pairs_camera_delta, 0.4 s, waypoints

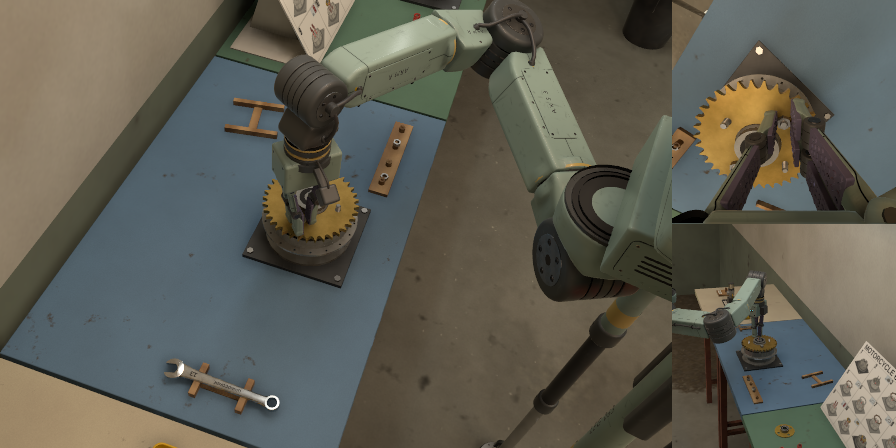R -50 -13 1015, -8 61 79, -91 28 -31, 14. Base. Camera 903, 8 -61 -79

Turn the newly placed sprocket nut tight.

position x=-4 y=+0 z=+0 rotation rx=-4.0 ry=+30.3 rz=+38.8 grip=-6 | base forward=+0 left=+0 turn_left=+0.0
